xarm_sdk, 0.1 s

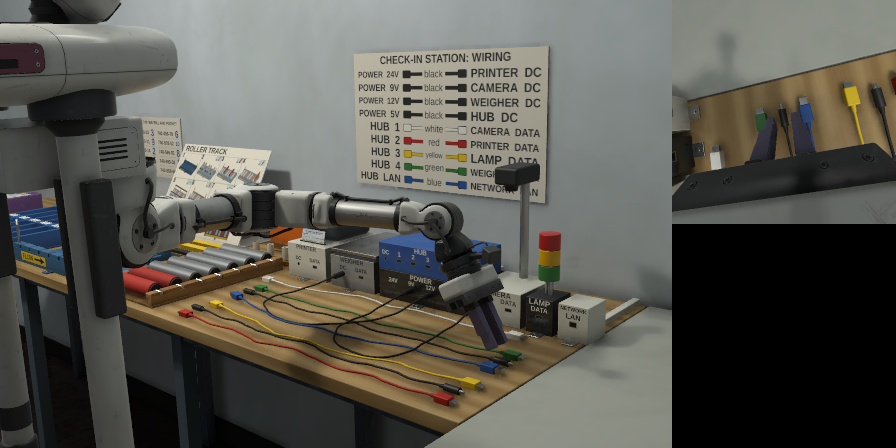R 721 -364 43, 0 -50 -87, -100 1 0, 21. Base. Camera -360 -1030 523, 71 67 -21, 68 -73 -4
arm.set_servo_cartesian([721.2, -364.5, 43.5, -179.9, -29.8, -90.7])
arm.set_gripper_position(163)
base.move(0.0, 0.0, 0.0)

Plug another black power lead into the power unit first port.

arm.set_servo_cartesian([720.4, -371.4, 37.5, -179.7, -29.9, -90.5])
base.move(0.2, 0.0, 0.0)
